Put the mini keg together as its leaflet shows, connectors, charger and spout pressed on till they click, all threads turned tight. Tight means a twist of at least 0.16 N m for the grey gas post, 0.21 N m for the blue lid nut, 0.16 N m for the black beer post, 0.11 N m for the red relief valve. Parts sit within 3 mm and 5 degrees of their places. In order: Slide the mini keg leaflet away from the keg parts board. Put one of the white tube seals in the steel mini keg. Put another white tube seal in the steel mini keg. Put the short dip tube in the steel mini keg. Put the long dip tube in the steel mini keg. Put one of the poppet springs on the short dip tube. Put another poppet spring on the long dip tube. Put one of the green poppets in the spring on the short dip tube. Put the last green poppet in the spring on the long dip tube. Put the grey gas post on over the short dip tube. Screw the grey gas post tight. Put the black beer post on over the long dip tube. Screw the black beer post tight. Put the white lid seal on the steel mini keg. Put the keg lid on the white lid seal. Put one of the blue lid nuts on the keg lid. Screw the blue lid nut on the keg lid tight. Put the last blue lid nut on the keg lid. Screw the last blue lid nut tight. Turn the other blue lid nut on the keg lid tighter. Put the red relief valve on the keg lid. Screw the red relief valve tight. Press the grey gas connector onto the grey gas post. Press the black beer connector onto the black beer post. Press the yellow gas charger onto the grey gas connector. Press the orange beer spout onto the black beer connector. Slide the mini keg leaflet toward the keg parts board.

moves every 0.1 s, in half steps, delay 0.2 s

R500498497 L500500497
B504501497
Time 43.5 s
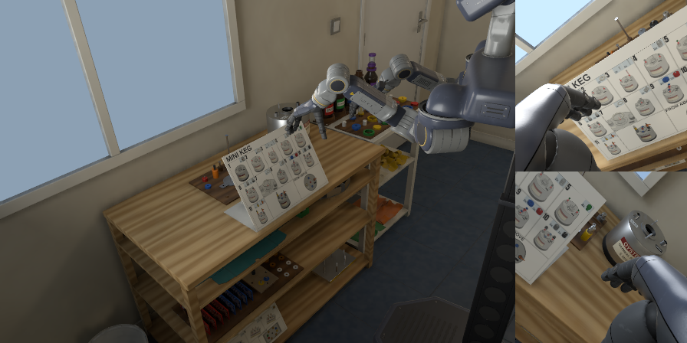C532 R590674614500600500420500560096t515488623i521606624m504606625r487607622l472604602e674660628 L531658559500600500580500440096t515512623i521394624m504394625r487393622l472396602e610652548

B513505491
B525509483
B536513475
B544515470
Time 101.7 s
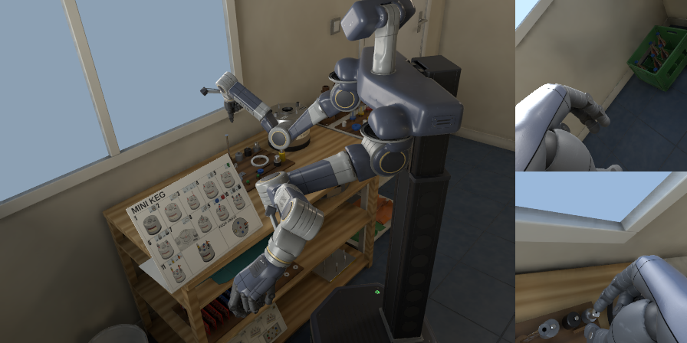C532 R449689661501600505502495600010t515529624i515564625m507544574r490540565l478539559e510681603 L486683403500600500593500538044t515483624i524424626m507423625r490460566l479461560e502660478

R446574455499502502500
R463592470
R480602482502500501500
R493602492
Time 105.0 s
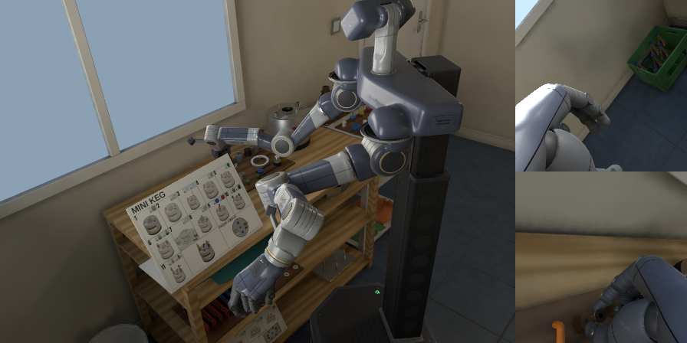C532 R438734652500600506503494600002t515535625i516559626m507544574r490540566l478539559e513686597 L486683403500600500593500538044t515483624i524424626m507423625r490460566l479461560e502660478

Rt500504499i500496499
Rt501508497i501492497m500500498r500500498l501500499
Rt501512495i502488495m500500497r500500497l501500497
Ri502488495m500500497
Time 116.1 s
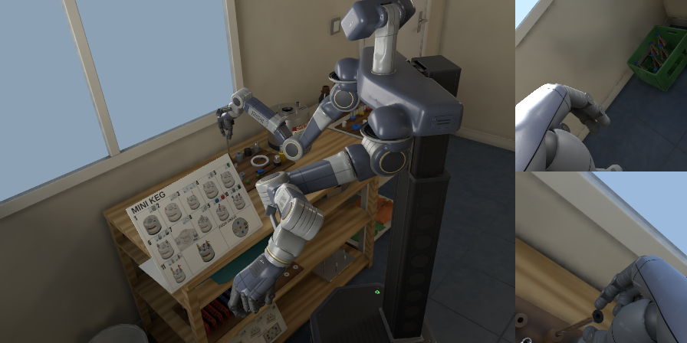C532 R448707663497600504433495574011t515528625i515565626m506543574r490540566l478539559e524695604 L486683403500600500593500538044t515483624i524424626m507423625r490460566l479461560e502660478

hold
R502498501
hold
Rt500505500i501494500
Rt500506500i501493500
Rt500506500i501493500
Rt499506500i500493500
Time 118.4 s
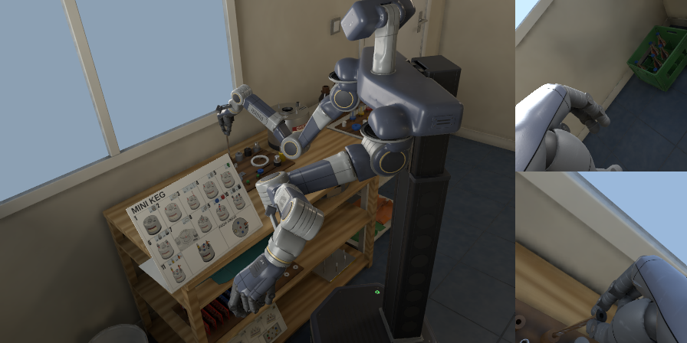C532 R448698663496600504433495574000t515536624i516554626m506544565r490541557l479540552e521692605 L486683403500600500593500538044t515483624i524424626m507423625r490460566l479461560e502660478

R522424514500504500500
R538416526500506500500
R558428542500508500500i502489496r500502499
R572446553500508500500
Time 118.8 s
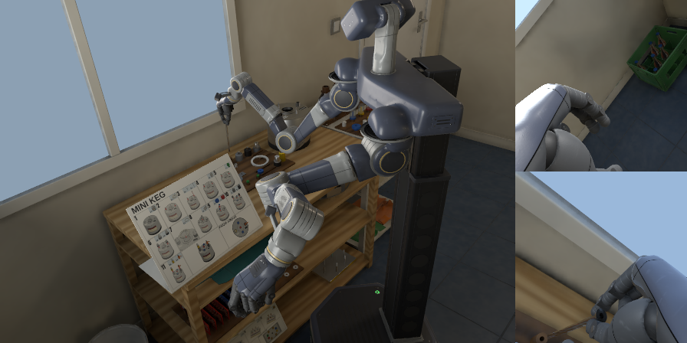C532 R451685665496600504434494575000t515536624i516554626m506545563r490542556l478541551e516685610 L486683403500600500593500538044t515483624i524424626m507423625r490460566l479461560e502660478

R581458559498510499500
R583462560498512499500
R584466561500512500500
R583466560500510500500
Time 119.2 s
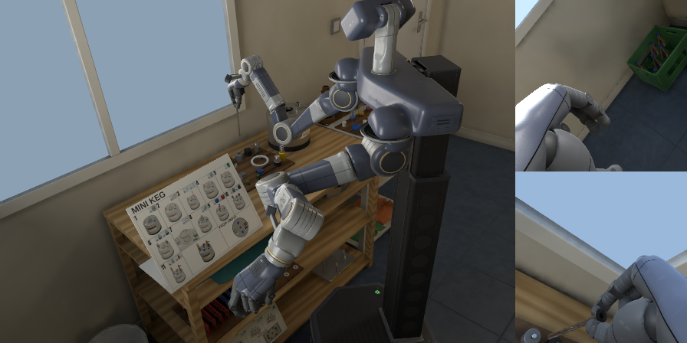C532 R467673677497600504440495580000t515536624i516554626m506545563r490543556l478541551e517681618 L486682403500600500593500538044t515483624i524424626m507423625r490460566l479461560e502660478

R583466560500510500500
R583464560500512500500
R583466560501512498500
R583466560501510498500
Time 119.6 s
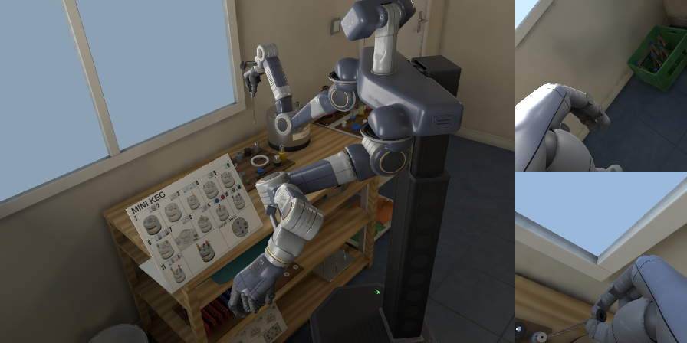C532 R484666691497600504447495584000t515536624i516554626m506545563r490543556l478541551e520676627 L486683403500600500593500538044t515483624i524424626m507423625r490460566l479461560e502660478

R583466560500510500500
R583464560502512501500
R585464559502512501500
R585466559500512500500
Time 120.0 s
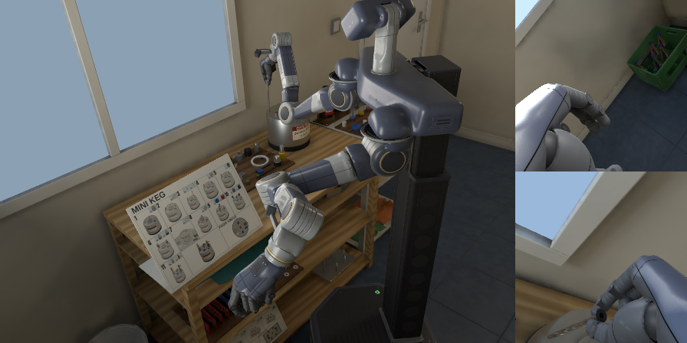C532 R504658706498600505455495589000t515536624i516554626m506545563r490543556l478541551e525669638 L486682403500600500593500538044t515483624i524424626m507423625r490460566l479461560e502660478

R583466558500512500500
R581468559500512500500
R579484558502510501500
R575506552503510499500
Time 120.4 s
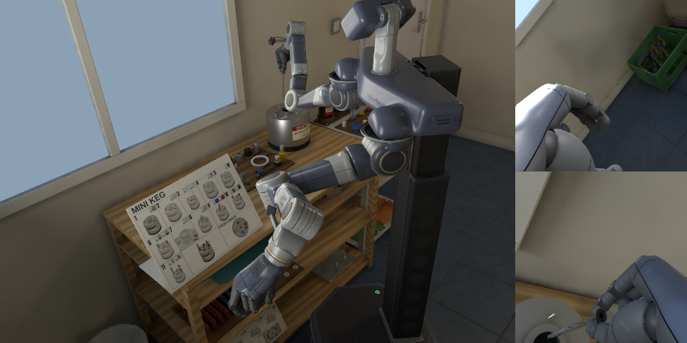C532 R522651720498600504463495593000t515536624i516554626m506545563r490543556l478541551e533660647 L486682403500600500593500538044t515483624i524424626m507423625r490460566l479461560e502660478

R549530531
R523544513
R506536501
R501518498
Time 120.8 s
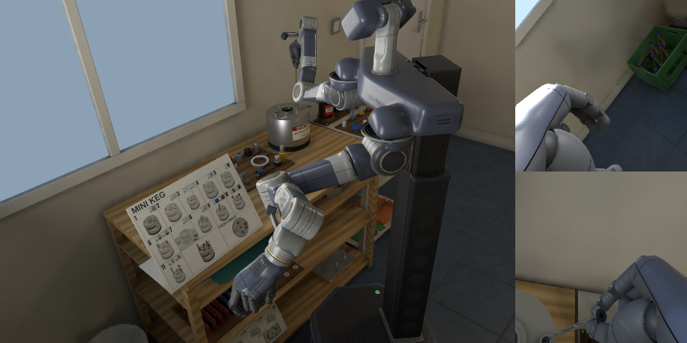C532 R533656728498600505467495594000t515536624i516554626m506545563r490543556l478541551e538662650 L486682403500600500593500538044t515483624i524424626m507423625r490460566l479461560e502660478

R501510498
R503508497
hold
hold
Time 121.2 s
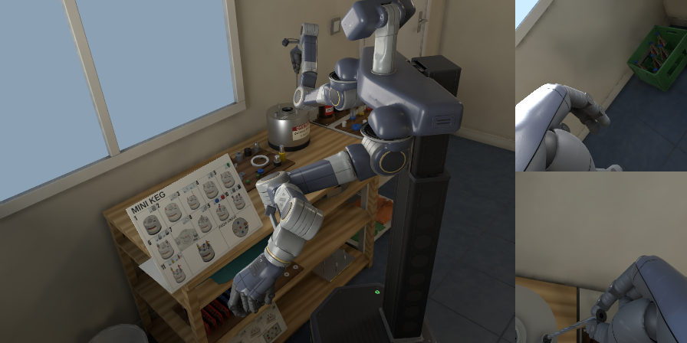C532 R533660728499600505467495594000t515536624i516554626m506545563r490543556l478541551e538665649 L486683403500600500593500538044t515483624i524424626m507423625r490460566l479461560e502660478

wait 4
R502498496
hold
hold
hold
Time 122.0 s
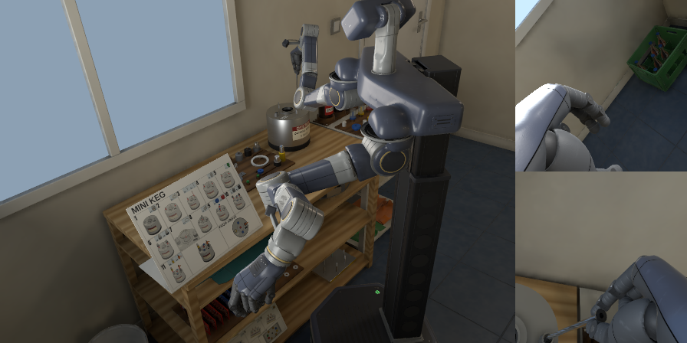C532 R533660728499600505467495594000t515536624i516554626m506545563r490543556l478541551e538665649 L486682403500600500593500538044t515483624i524424626m507423625r490460566l479461560e502660478

R503510497498502499500
R503520499
R501522498
R501518498
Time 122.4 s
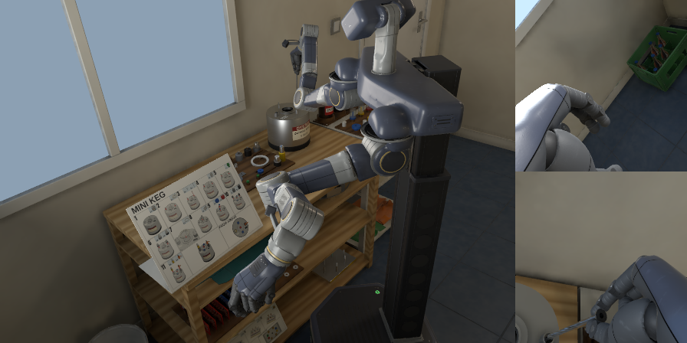C532 R533663728499600504468496595000t515536624i516554626m506545563r490543556l478541551e538666648 L486682403500600500593500538044t515483624i524424626m507423625r490460566l479461560e502660478

R503512499
R503508497
hold
hold
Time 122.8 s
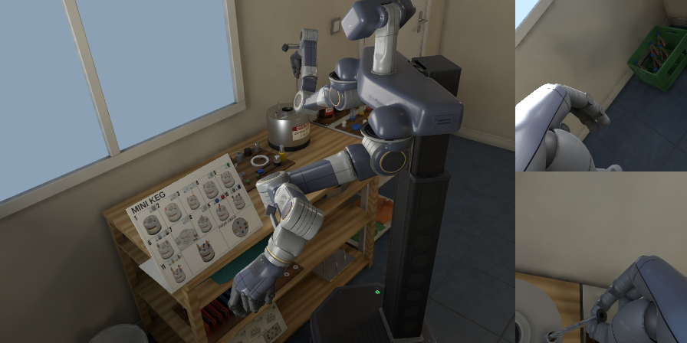C532 R533665728499600505468495595000t515536624i516554626m506545563r490543556l478541551e538668647 L486682403500600500593500538044t515483624i524424626m507423625r490460566l479461560e502660478

hold
hold
R503496499
R503486499
R503480499
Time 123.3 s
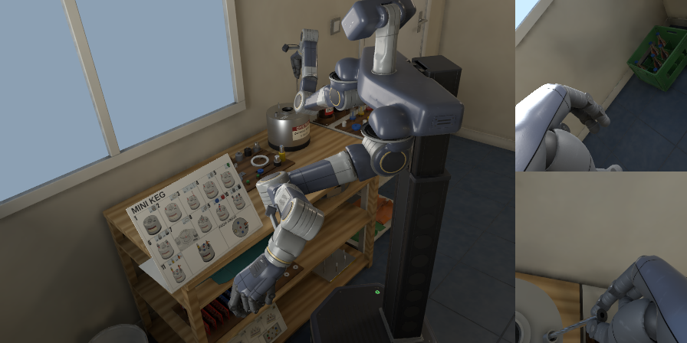C532 R533665727499600504468495595000t515536624i516554626m506545563r490543556l478541551e538668647 L486683403500600500593500538044t515483624i524424626m507423625r490460566l479461560e502660478

R503478499
R503484497
R502490496
hold
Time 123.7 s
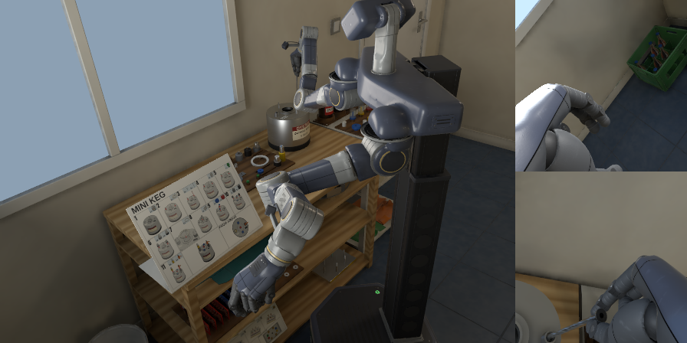C532 R533662728499600504468496595000t515536624i516554626m506545563r490543556l478541551e538665648 L486682403500600500593500537044t515483624i524424626m507423625r490460566l479461560e502660478

R503496499
hold
hold
R503508499
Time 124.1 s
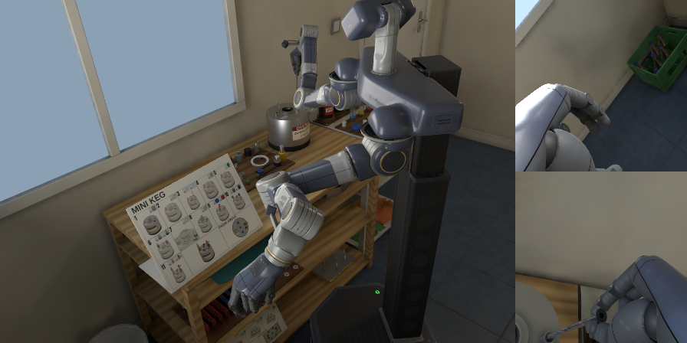C532 R533661728499600504468496595000t515536624i516554626m506545563r490543556l478541551e538665648 L486682403500600500593500538044t515483624i524424626m507423625r490460566l479461560e502660478

R503520499498500499500
R503522499
R503518499
R503512499
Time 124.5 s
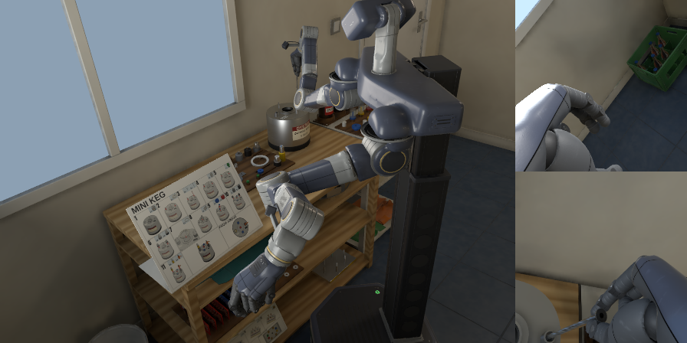C532 R533665728500600503468497595000t515536624i516554626m506545563r490543556l478541551e539667648 L486682403500600500593500538044t515483624i524424626m507423625r490460566l479461560e502660478

R503506499
hold
hold
hold
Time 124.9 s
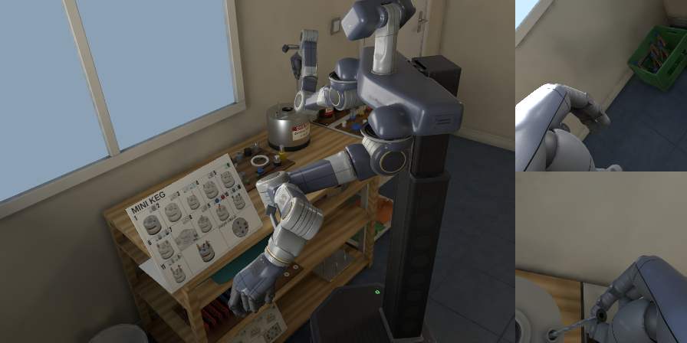C532 R533667728500600503468497595000t515536624i516554626m506545563r490543556l478541551e539668647 L486682403500600500593500538044t515483624i524424626m507423625r490460566l479461560e502660478

R502516496
R502536496
R501552498
R503560499
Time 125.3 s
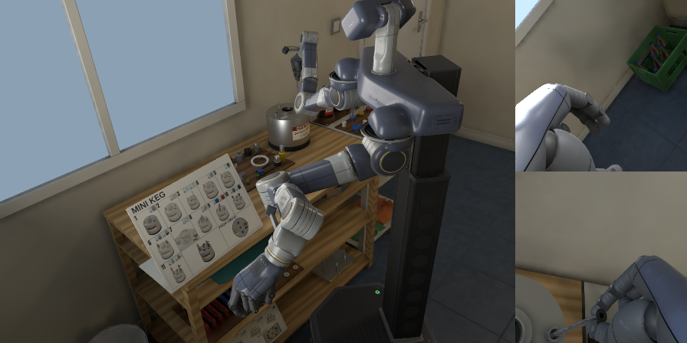C532 R533671728500600503468497595000t515536624i516554626m506545563r490543556l478541551e539671646 L486682403500600500593500538044t515483624i524424626m507423625r490460566l479461560e502660478

R503564499
R501564498
R502560496
R503556497
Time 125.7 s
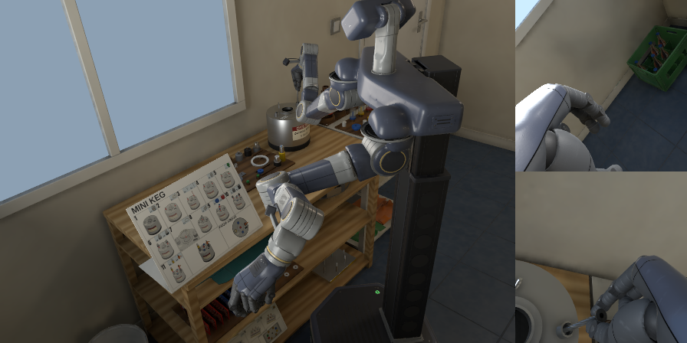C532 R533685728500600503468497595000t515536624i516554626m506545563r490543556l478541551e540679641 L486682403500600500593500538044t515483624i524424626m507423625r490460566l479461560e502660478

R503542497
R503528499
R503514499
R502508496
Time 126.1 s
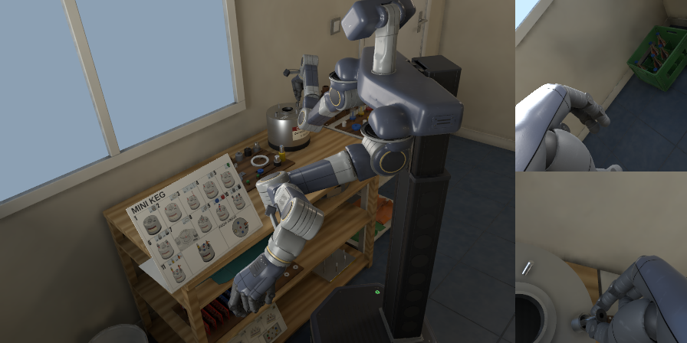C532 R533695728500600503468497595000t515536624i516554626m506545563r490543556l478541551e541684637 L486682403500600500593500538044t515483624i524424626m507423625r490460566l479461560e502660478

hold
R503498499
hold
hold
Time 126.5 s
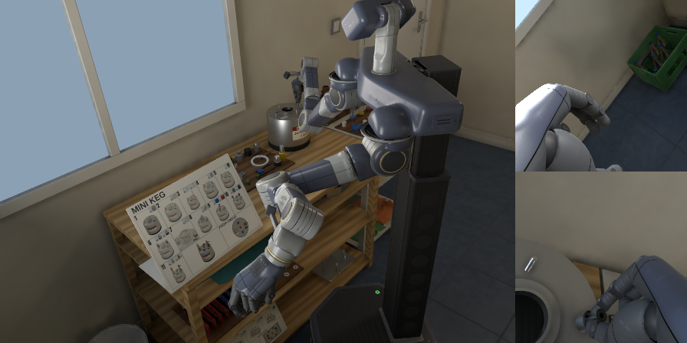C532 R533696728500600503468497595000t515536624i516554626m506545563r490543556l478541551e541685637 L486682403500600500593500538044t515483624i524424626m507423625r490460566l479461560e502660478

Rt502509497i501492497
Rt501503499i501497499
Rt500499500i500501500
Rt500498500i500502500
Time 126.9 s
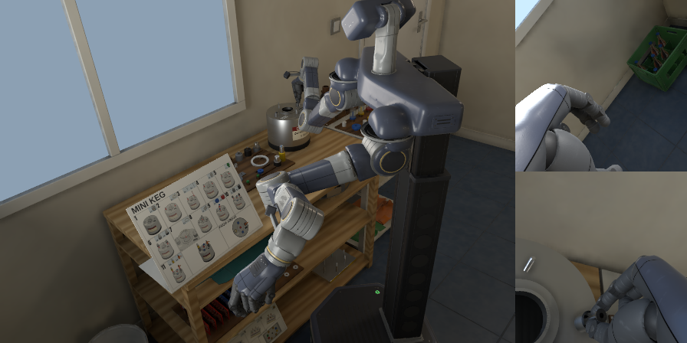C532 R533696728500600503468497595000t516536624i517555626m506545563r490543556l478541551e541684637 L486682403500600500593500538044t515483624i524424626m507423625r490460566l479461560e502660478

Rt499497500i499503500
Rt500496500i500504500
Rt500492500i499510500m500499505r500498504l500499502
Rm500499504r500499503l501498505
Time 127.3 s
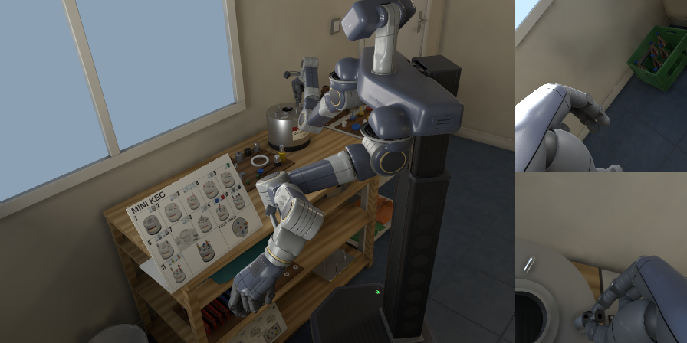C532 R533696728500600503468497595004t515532624i516558626m506545563r490543556l478541551e541684637 L486682403500600500593500538044t515483624i524424626m507423625r490460566l479461560e502660478

Rm500499508r500498507l500499504
Rt499500500r500499504
Rm500501504r500500504l500500502
Rt500502500m500500502r500500502
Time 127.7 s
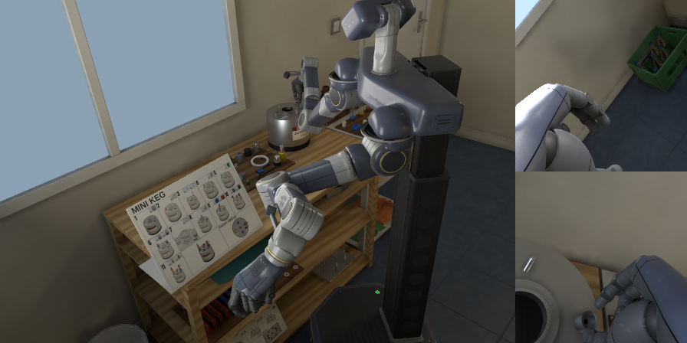C532 R533696728500600503468497595014t515526624i515566626m506543571r490541562l478540556e541684637 L486682403500600500593500538044t515483624i524424626m507423625r490460566l479461560e502660478

R499496497t500501500m500500502r500500502
R495484491m500500502r500500502l500500502
R484472482501502498500r500500502
R459478459500508500500r500499501
R434490439500512500500r500499501l501500501
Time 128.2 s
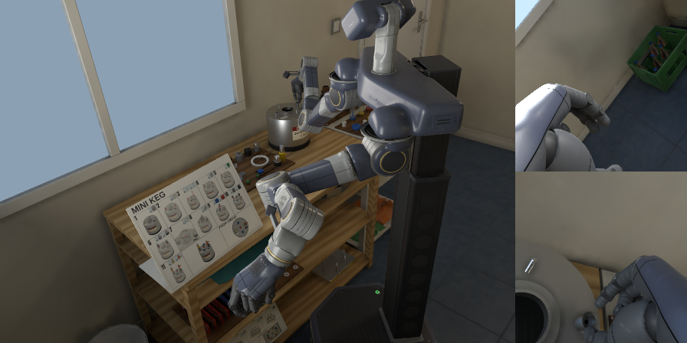C532 R532694727500600504468497595012t515528624i515567626m506543573r490541565l478540558e540684636 L486682403500600500593500538044t515483624i524424626m507423625r490460566l479461560e502660478

R423498427500512500500
R421498427500514500500
R421498427500514500500
R421496427500514500500
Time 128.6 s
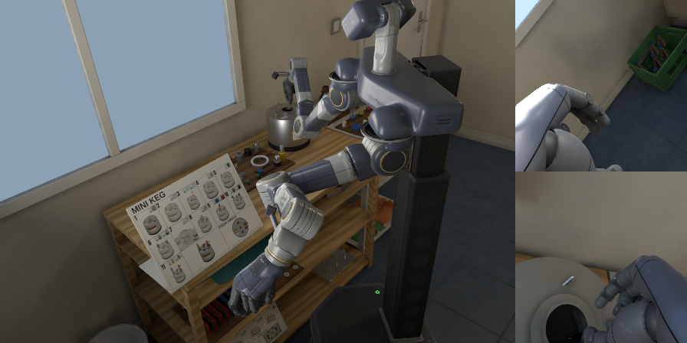C532 R517692714500600504476496597013t515528624i515567626m506544574r490540566l479540559e533690626 L486683403500600500593500538044t515483624i524424626m507423625r490460566l479461560e502660478

R421498427499514502500
R421498428497512501500
R421498428498512499500
R421498427500514500500
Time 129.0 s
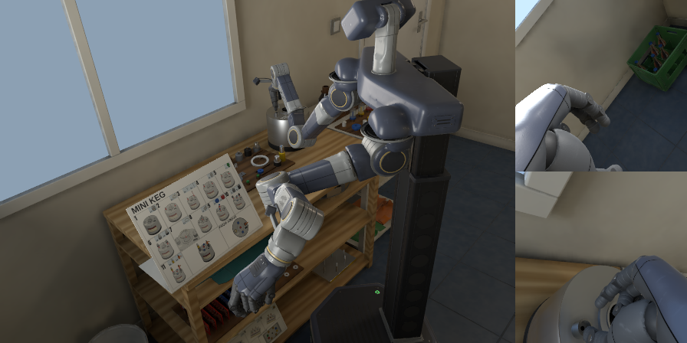C532 R500692698500600504487496599013t515528624i515567626m506544574r490540566l479540559e528692616 L486682403500600500593500538044t515483624i524424626m507423625r490460566l479461560e502660478

R421498427500514500500
R421498428499512502500
R421500428499512502500
R422508429498514499500
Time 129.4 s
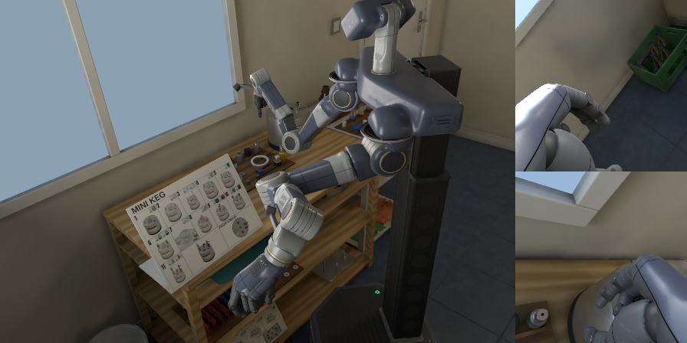C532 R482692682501600504497496600013t515528624i515567626m506544574r490540566l479540559e522691608 L486683403500600500593500538044t515483624i524424626m507423625r490460566l479461560e502660478

R426524431500514500500
R431540435500512500500
R442562445499510502500
R454578457499508502500
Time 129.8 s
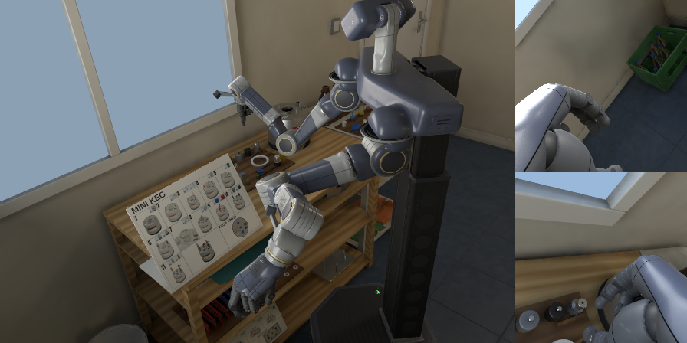C532 R465696666501600504507496600013t515528624i515567626m506544574r490540566l479540559e517689601 L486683403500600500593500538044t515483624i524424626m507423625r490460566l479461560e502660478

R469594471
R482600483500502500500
R494600493
R501590498
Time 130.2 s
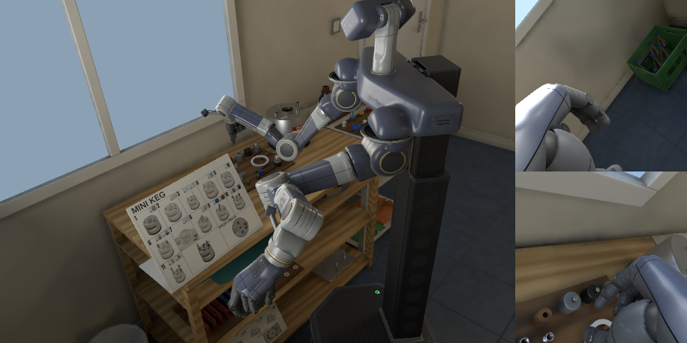C532 R455714658501600504512496599013t515528624i515567626m506544574r490540566l479540559e519692596 L486683403500600500593500538044t515483624i524424626m507423625r490460566l479461560e502660478

R502566501499500502500
R502540501
R503522499
R503512499
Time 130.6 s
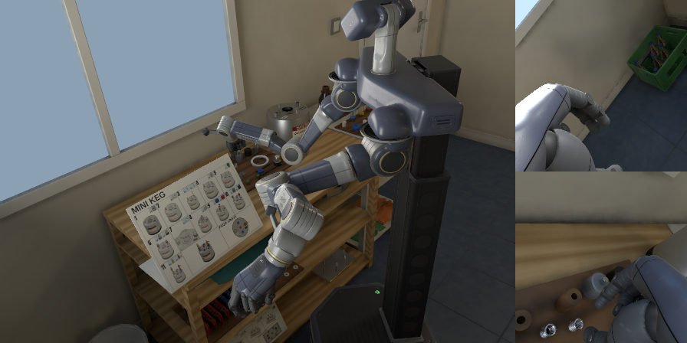C532 R455732657501600503513496599013t515528624i515567626m506544574r490540566l479540559e522695596 L486683403500600500593500538044t515483624i524424626m507423625r490460566l479461560e502660478

hold
hold
hold
hold
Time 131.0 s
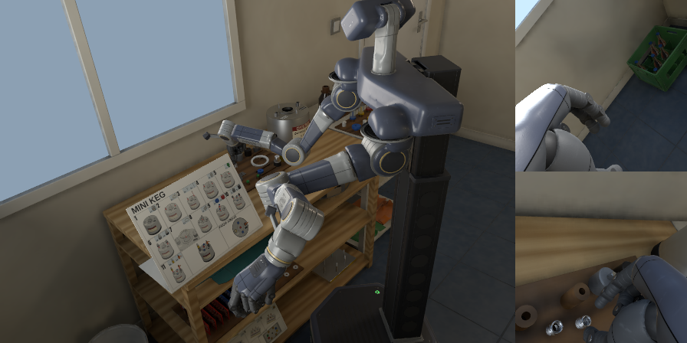C532 R455734657501600503513496599013t515528624i515567626m506544574r490540566l479540559e523696596 L486683403500600500593500538044t515483624i524424626m507423625r490460566l479461560e502660478

R502498501
R503500503
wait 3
R501510498
R501522498
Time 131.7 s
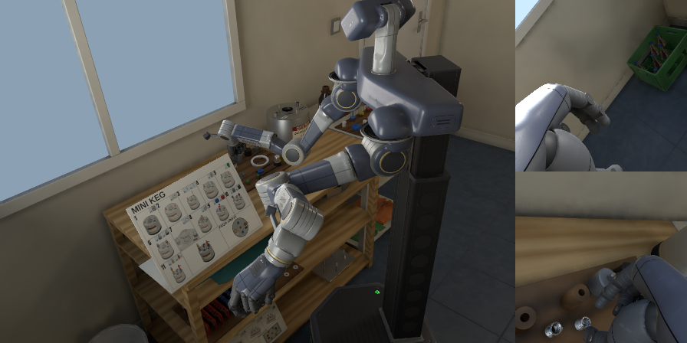C532 R455734658501600503513496599013t515528624i515567626m506544574r490540566l479540559e523695596 L486683403500600500593500538044t515483624i524424626m507423625r490460566l479461560e502660478

R501524498
R503518499
R503512499
R502506501
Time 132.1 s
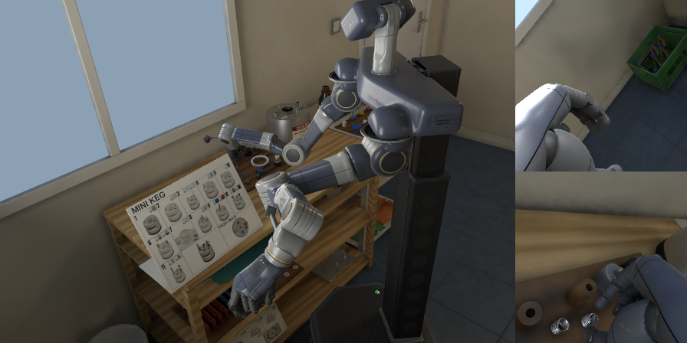C532 R455739657501600503513496599013t515528624i515567626m506544574r490540566l479540559e523696596 L486683403500600500593500538044t515483624i524424626m507423625r490460566l479461560e502660478

R502502501
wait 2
Rt500505500i500493500
hold
Rt500505500i500493499
